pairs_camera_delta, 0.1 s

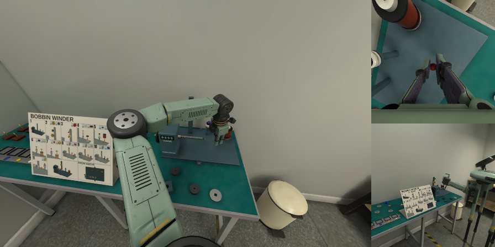R 175 94 684, 10 70 70, 31 65 -69, 13. Base. Camera 555, 0 -81 -58

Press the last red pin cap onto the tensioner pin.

position x=+2 y=-9 z=+5 rotation rx=+6.1 ry=-2.5 rz=-7.7 grip=-5
